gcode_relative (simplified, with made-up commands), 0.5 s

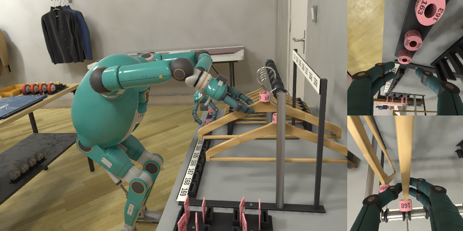R 712 -547 237, 82 8 -57, -8 100 2, 6, tips 0 -11 145, 12 12 146, -12 11 146. L 496 -119 33, 16 -51 -84, 95 31 0, 42, tips 0 30 145, 12 -29 146, -12 -28 146. Base. Camera 752 -1447 547, -28 90 -33, 96 26 -10

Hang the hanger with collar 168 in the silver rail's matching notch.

T1 G91 G1 X27.3 Y1.0 Z-23.8 A0.0 B0.0 C0.0 S0.0
T2 G91 G1 X0.3 Y-1.5 Z-23.9 A-0.1 B-0.3 C-0.8 S41.8
